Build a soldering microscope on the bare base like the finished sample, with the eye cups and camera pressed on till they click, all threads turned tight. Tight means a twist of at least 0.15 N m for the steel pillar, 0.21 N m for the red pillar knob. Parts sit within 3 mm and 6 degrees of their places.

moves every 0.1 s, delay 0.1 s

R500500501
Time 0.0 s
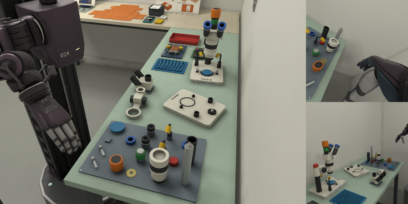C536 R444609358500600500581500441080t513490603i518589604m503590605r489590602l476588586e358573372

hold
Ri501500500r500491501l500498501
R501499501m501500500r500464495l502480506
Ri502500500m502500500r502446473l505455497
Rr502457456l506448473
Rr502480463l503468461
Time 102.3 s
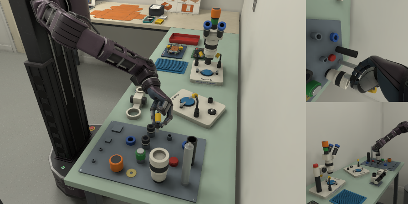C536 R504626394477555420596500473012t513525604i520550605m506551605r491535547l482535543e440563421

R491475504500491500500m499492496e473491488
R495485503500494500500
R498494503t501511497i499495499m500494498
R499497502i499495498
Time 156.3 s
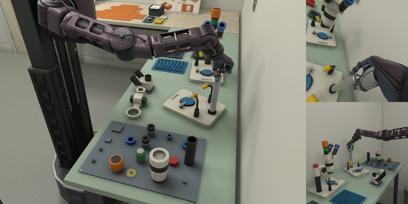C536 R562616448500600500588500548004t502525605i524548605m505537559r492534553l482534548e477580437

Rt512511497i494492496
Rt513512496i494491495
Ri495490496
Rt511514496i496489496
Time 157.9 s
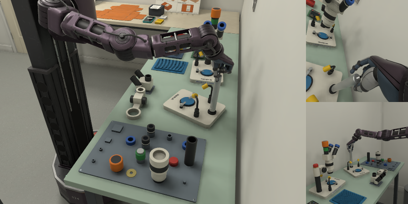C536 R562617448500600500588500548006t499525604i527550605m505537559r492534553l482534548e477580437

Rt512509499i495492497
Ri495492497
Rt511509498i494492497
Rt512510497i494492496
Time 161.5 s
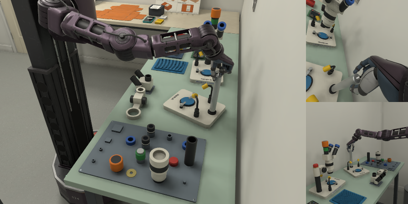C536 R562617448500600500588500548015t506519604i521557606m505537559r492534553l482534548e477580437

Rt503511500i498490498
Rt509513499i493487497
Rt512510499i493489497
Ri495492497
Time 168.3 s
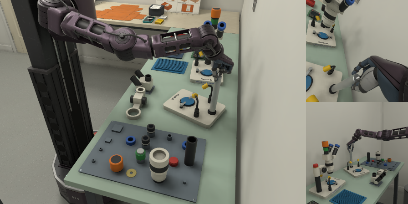C536 R562617448500600500588500548008t505523605i520550605m505537559r492534553l482534548e477580437

Rt510515495
hold
Rt503499499i498503500
Rt502496499i499505500
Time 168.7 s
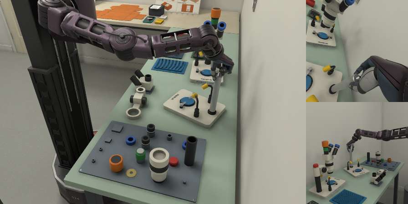C536 R563617448500600500588500548011t513522605i514553605m505537559r492534553l482534548e477580437

Rt500496500i499505500
Rt494498500i505503500
Rt488501500i511499500
Rt485506500i514494500
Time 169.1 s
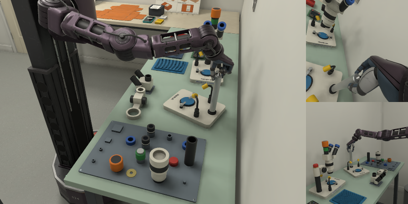C536 R563617448500600500588500548017t513518604i514558606m505537559r492534553l482534548e477580437

Rt489508500i510493500
Rt497509500i502491499
Rt506512499i495488497
Rt510513498i492487496
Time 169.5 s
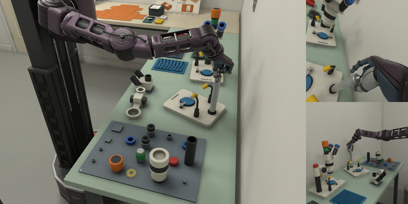C536 R563617448500600500588500548007t499525604i527551606m505537559r492534553l482534548e477580437

Rt512509499i495491497
Ri495492497
Rt512509499i495492497
Rt512509498i494492496
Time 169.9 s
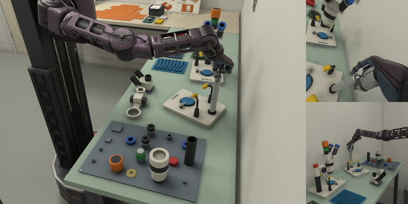C536 R562617448500600500588500548004t501526604i524548605m505537559r492534553l482534548e477580437

Rt512510497i494491496
Rt512511496i494491496
Rt512513496i495490496
Ri496489496
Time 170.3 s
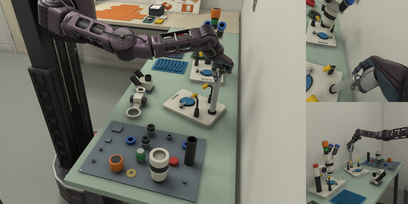C536 R563617448500600500588500548009t507523605i518551606m505537559r492534553l482534548e477580437

Rt509515496
Rt504500499i498501500
Rt501497499i499504500
Rt500496499i499505500
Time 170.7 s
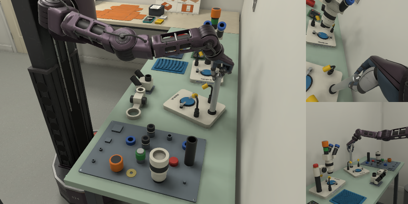C536 R563617448500600500588500548011t514521605i513554606m505537559r492534553l482534548e477580437

Rt497497500i503503500
Rt491500500i509500500
Rt486504500i514496500
Rt486507500i512494500
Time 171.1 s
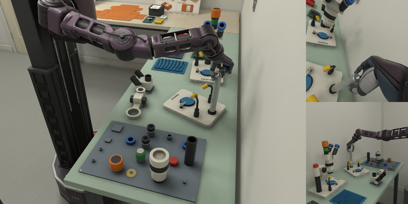C536 R562617448500600500588500548017t511518604i516558606m505537559r492534553l482534548e477580437

Rt493508500i506492499
Rt503511500i498490498
Rt509513499i493487497
Rt512510499i493490497
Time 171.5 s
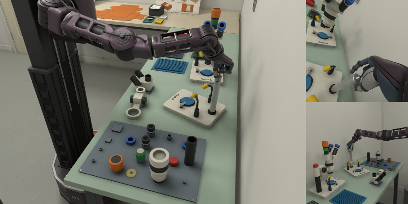C536 R562617448500600500588500548005t499525604i526549605m505537559r492534553l482534548e477580437

Rt511509499
Rt512509498
Ri495492496
Rt512511497i494492496
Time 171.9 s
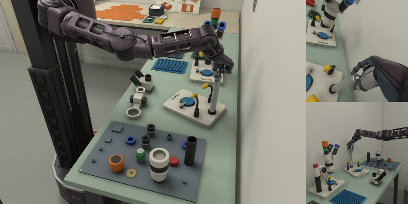C536 R562617448500600500588500548005t502525605i523548605m505537559r492534553l482534548e477580437

Rt512512496
Rt512513496i495490496
Rt511514496i496489496
hold
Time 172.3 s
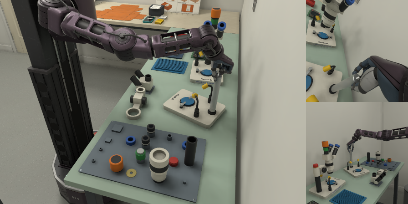C536 R563617448500600500588500548010t508522605i518552606m505537559r492534553l482534548e477580437

Rt505501500i497501500
Rt504498499i498503500
Rt502496499i498505500
R499500501t499497499i500504499
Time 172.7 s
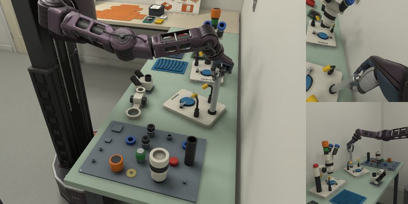C536 R563617448500600500588500548013t514521605i513555606m505537559r492534553l482534548e477580437

Rt493499500i506502500
Rt487503500i512498500
Rt485506500i513494500
Rt490508500i509493500
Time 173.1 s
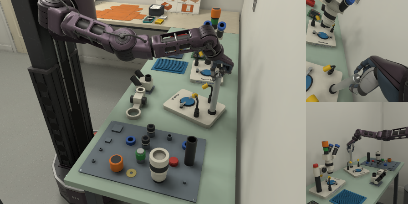C536 R562617448500600500588500548016t508519604i519558606m505537559r492534553l482534548e477580437

Rt499509500i501491499
Rt508512499i495488497
Rt511513498i493486496
Rt511509499i494491497
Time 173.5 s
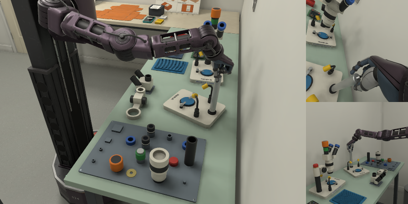C536 R562617448500600500588500548004t500526604i525548605m505537559r492534553l482534548e477580437

Rt511509499
Ri494492496
Rt512510498i494492496
Rt513511497
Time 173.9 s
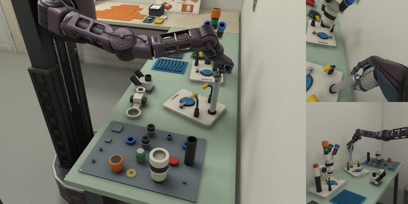C536 R562617448500600500588500548005t502525605i523548605m505537559r492534553l482534548e477580437

Rt513512496i494491496
Ri495489496
Rt511514496
hold
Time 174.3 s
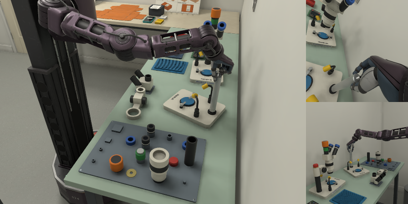C536 R563617448500600500588500548010t509522605i516553606m505537559r492534553l482534548e477580437

Rt504500499i498502499
Rt502497499i498505499
Rt501496499
Rt496497500i504503500
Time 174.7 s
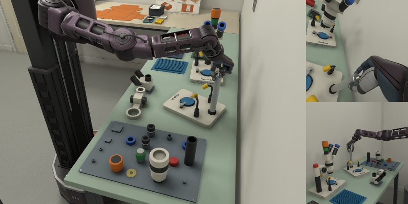C536 R563617448500600500588500548013t514520604i513556605m505537559r492534553l482534548e477580437

Rt489501500i510499500
Rt485505500i514495500
Rt487507500i511493500
Rt496509500i504492500
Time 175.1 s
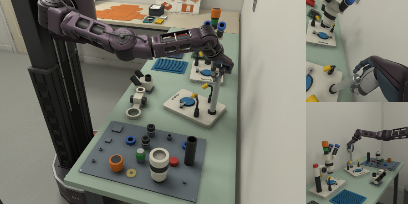C536 R562617448500600500588500548015t504519604i522557605m505537559r492534553l482534548e477580437

Rt505511499i497489498
Rt510513498i492487496
Rt512509499i494490497
hold
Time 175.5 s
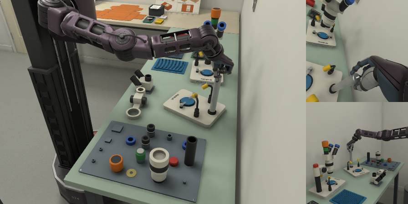C536 R562617448500600500588500548003t500527604i525547605m505537559r492534553l482534548e477580437

Rt512509499i495492497
Rt512510498i494492496
Rt512511497i493492496
Rt512512496
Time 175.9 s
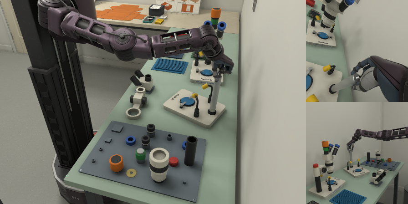C536 R562617448500600500588500548006t503524605i522549605m505537559r492534553l482534548e477580437

Rt512513496i495490496
Ri496489496
Rt509515496
Rt504500499i497501500
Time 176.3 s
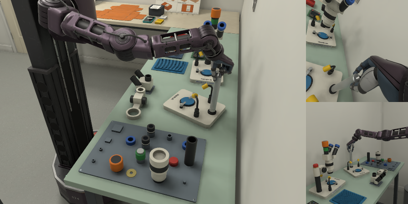C536 R563617448500600500588500548011t510522605i515553606m505537559r492534553l482534548e477580437

Rt503498499i499504500
Rt501496499i499505500
Rt498497500i502504500
Rt491499500i507501500
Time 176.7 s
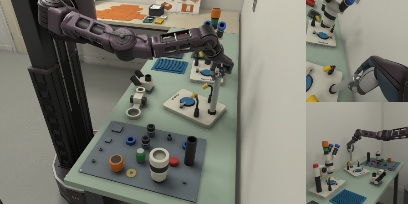C536 R562617448500600500588500548014t514520604i512557606m505537559r492534553l482534548e477580437

Rt486503500i513497500
Rt486507500i514493500
Rt492508500i508492499
Rt501510500i499490498
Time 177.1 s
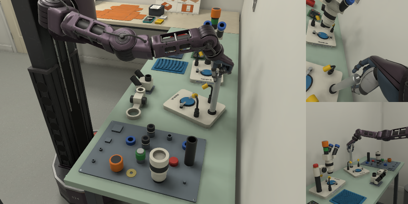C536 R562617448500600500588500548013t501521604i525556606m505537559r492534553l482534548e477580437

Rt508513499i493487497
Rt511513498i492487496
Rt512509499i495492497
Ri495492497
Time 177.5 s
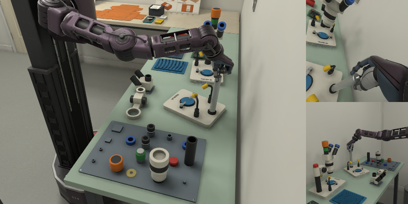C536 R562617448500600500588500548003t500526605i524547605m505537559r492534553l482534548e477580437

Rt512509498i494492496
Rt512510497i494492496
Rt513511497i494491496
Rt512513496i495490496
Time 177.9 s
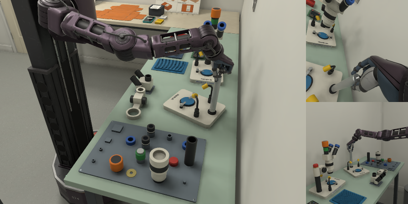C536 R562617448500600500588500548007t504523605i521550605m505537559r492534553l482534548e477580437

Rt511514496i495489496
Rt510515496
hold
Rt503499499i499503500
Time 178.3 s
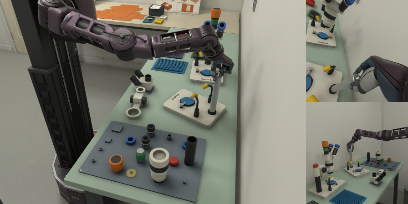C536 R563617448500600500588500548011t512522605i514553606m505537559r492534553l482534548e477580437

Rt502496499i499505500
Rt500496499
Rt494498500i505502500
Rt488502500i511499500
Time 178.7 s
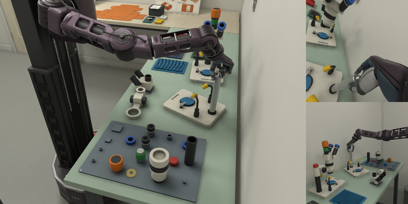C536 R562617448500600500588500548016t514519604i512557606m505537559r492534553l482534548e477580437

Rt485506500i514495500
Rt489508500i510493500
Rt497509500i503491499
Rt506512499i496488497
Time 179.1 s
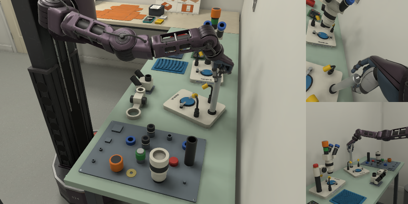C536 R562617448500600500588500548010t500523604i526554606m505537559r492534553l482534548e477580437

Rt510513498i492487495
Rt512509499i494491497
hold
R500500502t512509499i495492497
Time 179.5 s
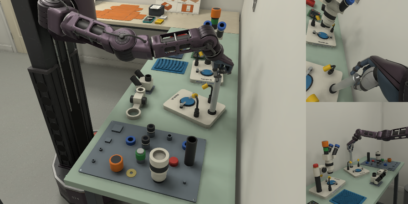C536 R562617448500600500588500548003t501526604i524547605m505537559r492534553l482534548e477580437

Rt512510498i494492496
Rt512511497i493492496
Rt512512496
Rt512513496i495490496
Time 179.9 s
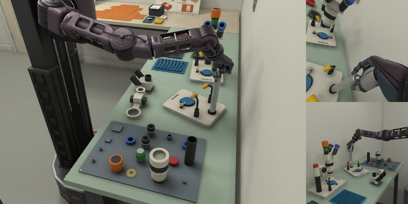C536 R562617448500600500588500548008t504523605i520550605m505537559r492534553l482534548e477580437

hold
Rt509515496i498488496
Rt504500499i498502500
Rt503497499i498505500
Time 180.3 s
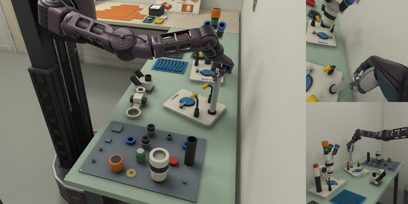C536 R563617448500600500588500548011t512521605i514553606m505537559r492534553l482534548e477580437

Rt502496500i499505500
Rt497497500i502503500
Rt490500500i508500500
Rt485504500i513496500
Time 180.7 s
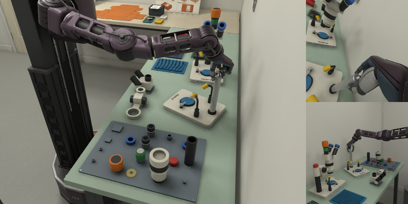C536 R563617448500600500588500548017t514518604i513558606m505537559r492534553l482534548e477580437

Rt486507500i513494500
Rt494509500i507492499
Rt503511499i498490498
Rt510513498i493487496
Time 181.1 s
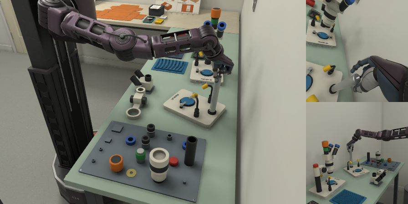C536 R563617448500600500588500548008t498524605i528552606m505537559r492534553l482534548e477580437

Rt512508499i493490497
hold
Ri495492497
Rt511509498i494492496
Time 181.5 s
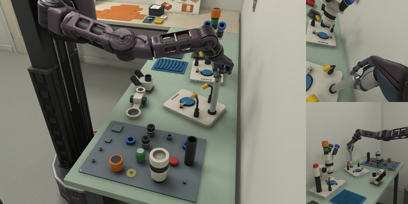C536 R563617448500600500588500548003t502527604i524548605m505537559r492534553l482534548e477580437

Rt511509497
Rt511511496i494491496
Rt511512496i495490496
Rt511513496i496489496
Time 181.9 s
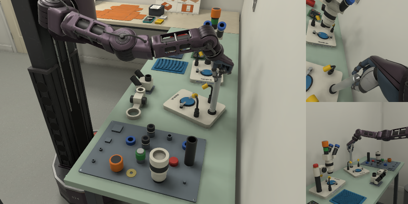C536 R563617448500600500588500548008t506524604i520551605m505537559r492534553l482534548e477580437

Ri497488496
Rt505501500i497501500
Rt503498500i498503500
Rt501496500i499505500
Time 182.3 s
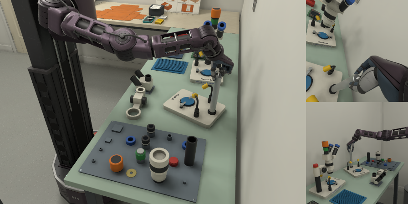C536 R563617448500600500588500548011t513521605i513554606m505537559r492534553l482534548e477580437

Rt499497499i501504499
Rt493499500i507502500
Rt487503500i512498500
Rt485506500i513494500
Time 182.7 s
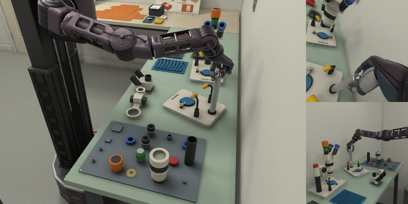C536 R563617448500600500588500548017t512518604i514558605m505537559r492534553l482534548e477580437

Rt490508500i508492500
Rt499510499i501491499
Rt508512498i495488497
Rt511513498i493487496
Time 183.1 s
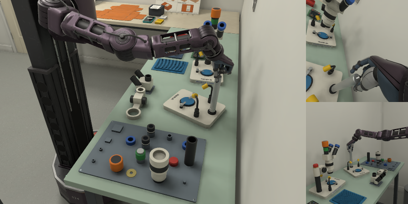C536 R563617448500600500588500548006t498525605i527551606m505537559r492534553l482534548e477580437

Rt512509499i495491497
Ri494492497
Rt512509498
Rt512510497i494492496
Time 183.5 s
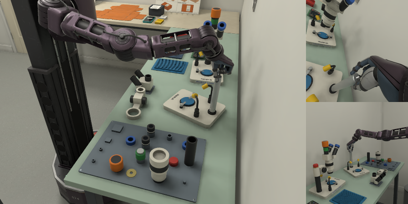C536 R562617448500600500588500548004t501526605i524548605m505537559r492534553l482534548e477580437

Rt512511497i494491496
Rt512512496
Rt512514496i495490496
hold
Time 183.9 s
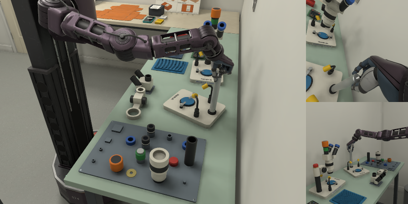C536 R563617448500600500588500548009t506522605i518551606m505537559r492534553l482534548e477580437

Rt509515496i498488496
Rt504500499i497502500
Rt503497499i498505500
Rt501496500i499505500
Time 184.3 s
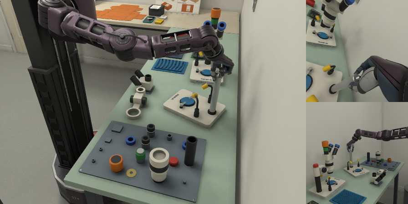C536 R563617448500600500588500548011t513521605i513554606m505537559r492534553l482534548e477580437

Rt496497500i504503500
Rt489501500i510500500
Rt485505500i513495500
Rt487507500i511494500
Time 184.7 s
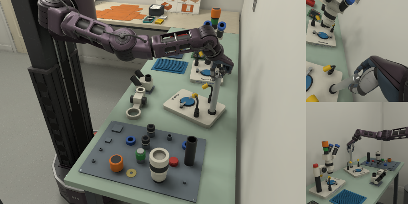C536 R563617448500600500588500548017t510518604i517558606m505537559r492534553l482534548e477580437

Rt496509500i505492499
Rt505511499i497489497
Rt510513498i493486496
Rt512510499i494490497
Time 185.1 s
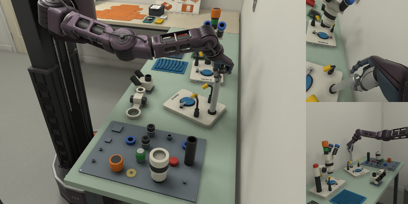C536 R562617448500600500588500548005t499526605i526549605m505537559r492534553l482534548e477580437

hold
Rt511509499i494492497
Rt512510497i494492496
Rt512511497i493492496
